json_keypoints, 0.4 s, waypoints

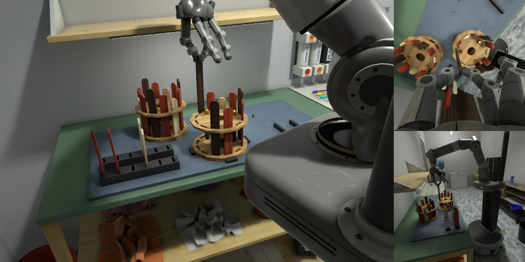R 627 -66 325, -7 -2 -100, -97 -24 8, 0, tips 0 -11 175, 30 94 177, 0 12 177, -30 104 173. Base. Camera -137 426 521, 76 -46 -46, -55 -84 -6
{"arm": {"points": [635.7, -63.0, 445.0, 636.6, -63.3, 324.6, 617.1, -68.2, 326.2], "thumb": [0.0, -11.5, 175.0], "index": [30.3, 94.1, 176.5], "middle": [0.0, 12.0, 177.2], "ring": [-30.3, 104.3, 172.6]}, "base": [0.0, 0.0, 0.000]}

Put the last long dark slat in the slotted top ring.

{"arm": {"points": [638.5, -63.7, 399.5, 638.7, -63.7, 279.1, 619.3, -68.5, 280.7], "thumb": [0.0, 0.2, 169.2], "index": [30.3, 94.0, 176.6], "middle": [0.0, -6.7, 168.1], "ring": [-30.3, 108.5, 169.5]}}
